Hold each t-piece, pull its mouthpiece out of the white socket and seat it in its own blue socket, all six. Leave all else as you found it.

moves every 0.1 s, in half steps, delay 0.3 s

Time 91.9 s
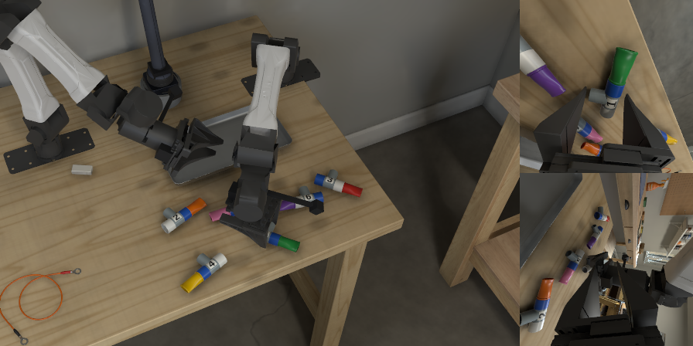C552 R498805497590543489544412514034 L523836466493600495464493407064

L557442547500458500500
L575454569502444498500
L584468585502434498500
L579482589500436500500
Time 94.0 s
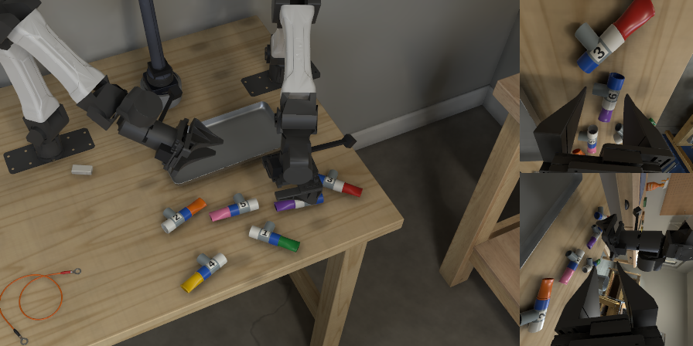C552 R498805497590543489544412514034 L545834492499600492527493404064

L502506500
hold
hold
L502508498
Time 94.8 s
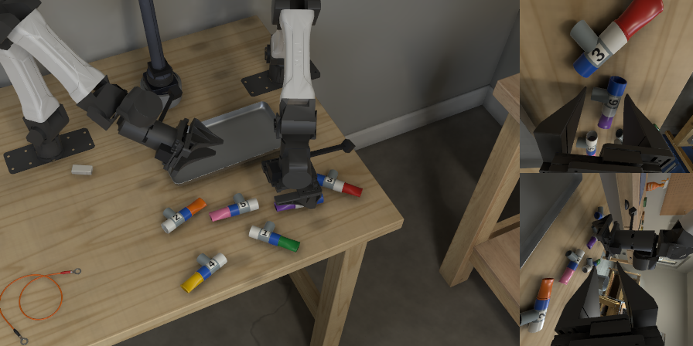C552 R498805497590543489544412514034 L546837492499600492527493404064

hold
L502502498500500498460
L502502498500498498460
L502500498498498498460
L500500500498500500490
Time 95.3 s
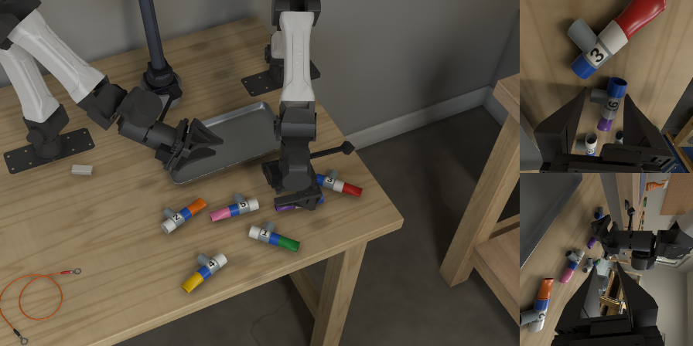C552 R498805497590543489544412514034 L545838491499600492527493404064

L500500500500500500490
L500496500500500500490
L500488498
L494472499500502502500
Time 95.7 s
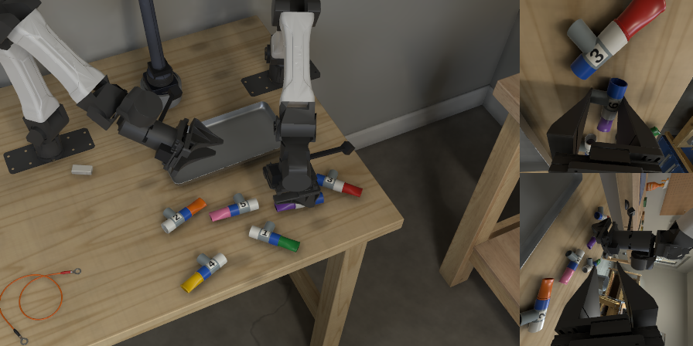C552 R498805497590543489544412514034 L546838491499600492528492404045

L484454499499506506500
L463438500495516515500
L440430504492528527500
L412430508487540540500
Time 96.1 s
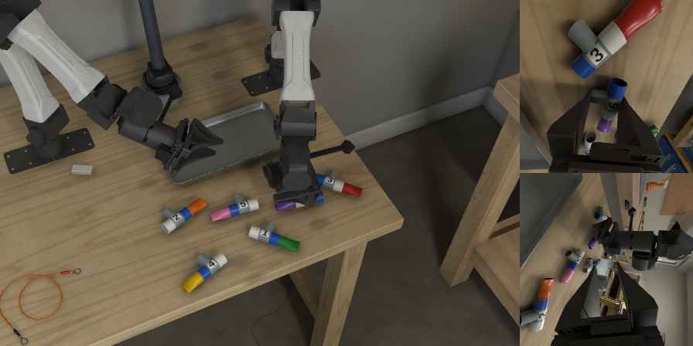C552 R498805497590543489544412514034 L545836491499600492527493404045

L397434511484546546500
L399442513483546543500
L413452514486540538500
R498500500 L440466514490528527500
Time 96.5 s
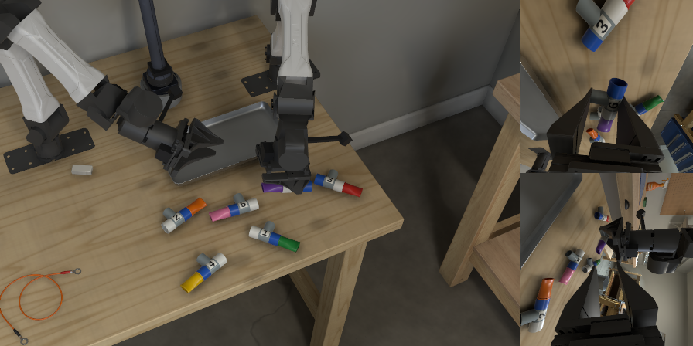C552 R498805497590543489544412514034 L536825492482598489514491401045

L465480511492516517500
L482490506
hold
hold
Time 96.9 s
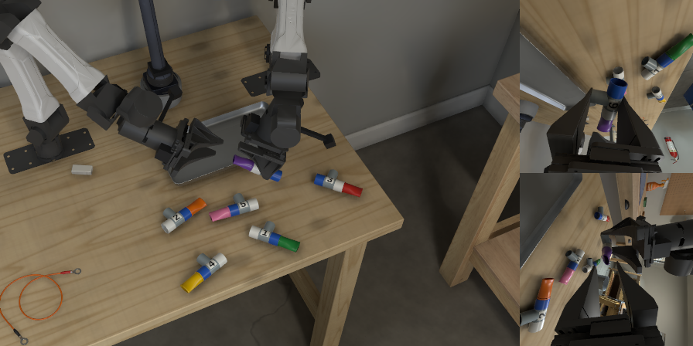C552 R498805497589543489544412514034 L520816494457589488492483402045

hold
R507502497498498500500
R518506492494496499500
R533512489490494498500
R539514488491494496500
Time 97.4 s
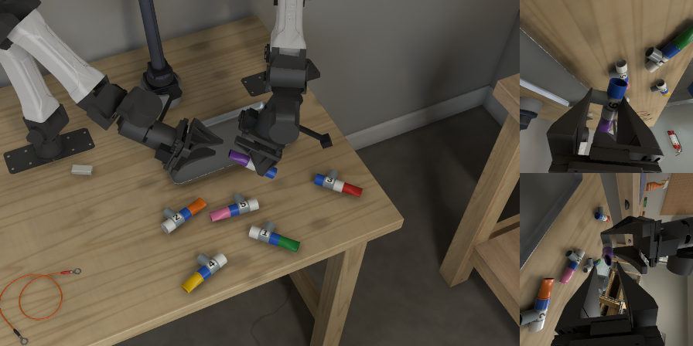C552 R498805497589543489545412514034 L518815495454588488491481402045

R535512491
R526508495
R515504497
hold
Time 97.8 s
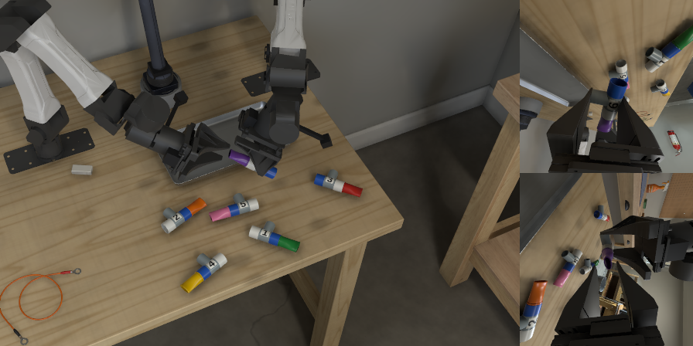C552 R502807496590542490544412519034 L518815495454588488491481402045

hold
hold
R502498498496500499466
hold
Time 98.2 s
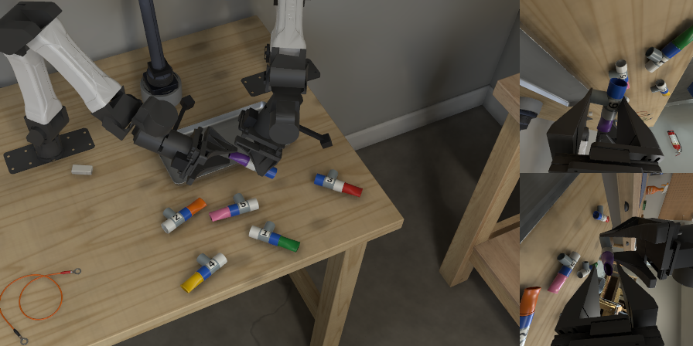C552 R505808495590542490543412520034 L518815495454588488491481402045

hold
hold
R500500498 L500498500
R500498502500500500500 L511500496499498494500
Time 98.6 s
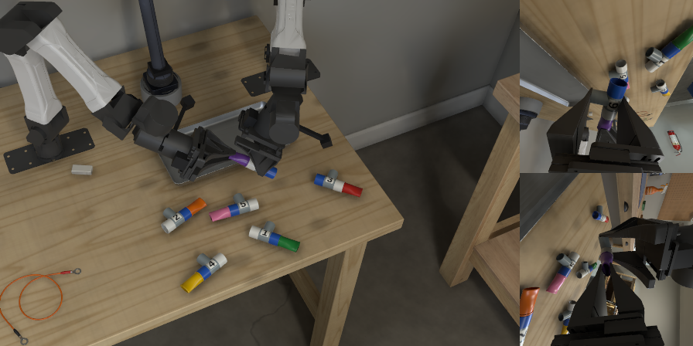C552 R505808495591541490542412521012 L518815495454588488491481402045

R499496506504498499500 L524504495501498488500
R498494508509498498500 L542510495500494480500
R496494511513498499500 L552516495499492475500
R495492515523500497500 L562518495500490469500
R494488519532504493500 L573516495501490465500
R494486519539506490500 L577516494
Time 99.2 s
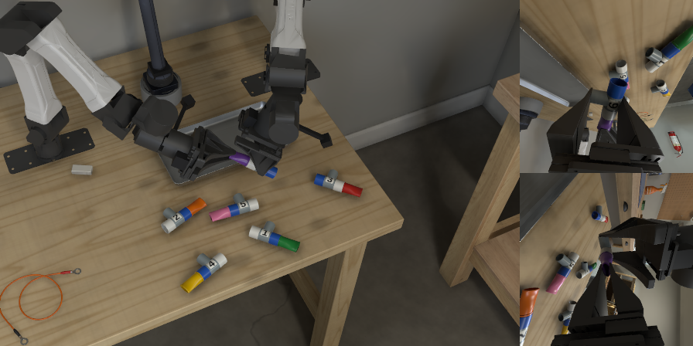C552 R505808495591541490542411520011 L519815495455589488491482402045

R494484519541506490500 L577514492499490465500
R492484519541506490500 L568512490497490465500
R493486513539510492500 L536504493497494475500
R492490507534512495500
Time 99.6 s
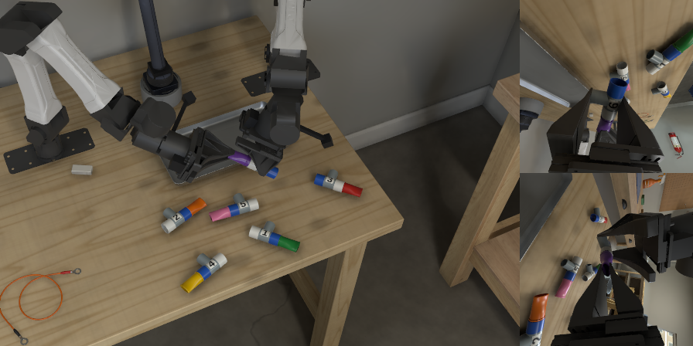C552 R505807496591541490541409503011 L522816495458590489492484402045

R493490505528510496500 L511502498501498496500
R495492503517506496500
hold
hold
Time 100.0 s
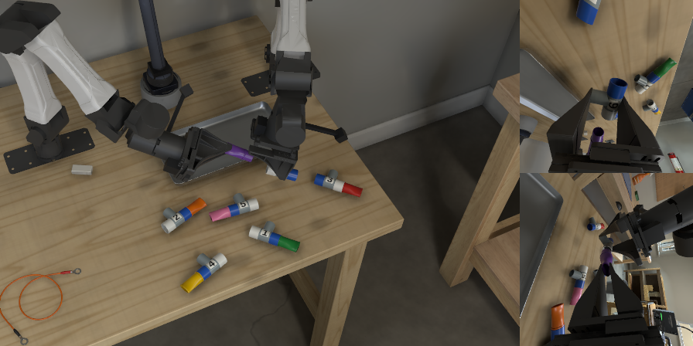C552 R503805498592538494536410476011 L530817494473595486493484402045

R500496502
L500500500500498502500
L502500502505486505500
L502500509510468508500
L502500521521440515500
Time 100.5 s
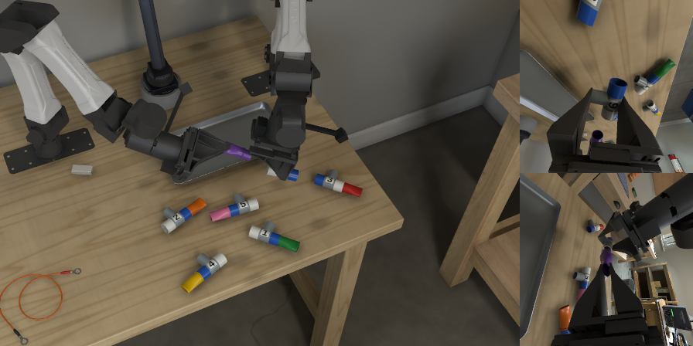C552 R503805498592538494535411471011 L531817494473595486494484401045

L500500531530414521500
L492500537539394527500
L484498535545386528500
L477498530549384529500
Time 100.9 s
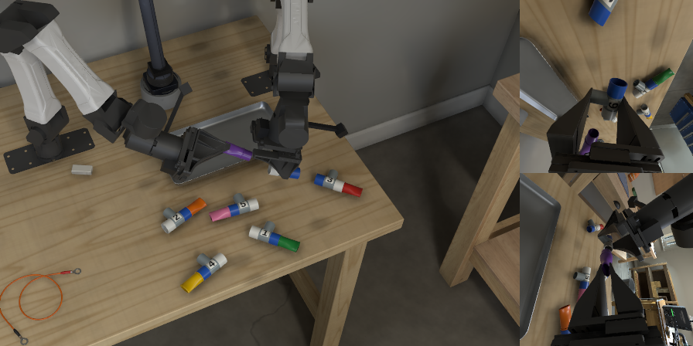C552 R503805498592538494535411471011 L531817495471595487513490401045

L475498521549384527500
L471498512551384527500
L469496504555384528500
L469496493558386527500
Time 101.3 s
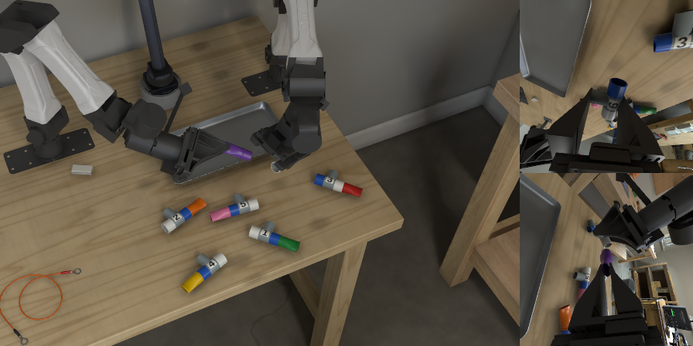C552 R503805498592538494535411471011 L529817502463592489578525443045

L473496484560386527500
L475496474560388527500
L481494465562390527500
R502496502 L488494459562394526500
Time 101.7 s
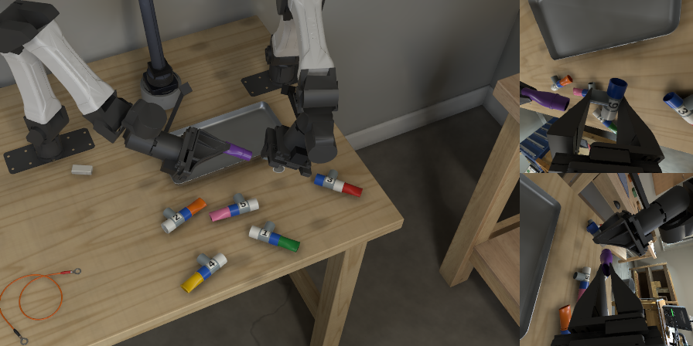C552 R503805498592538494535411471011 L524817503456589491589545511045

R503496503 L495496458558404525500
R506498499 L500498463547426520500
R511500498 L503498474534448515500
R513500499 L503500484519470508500
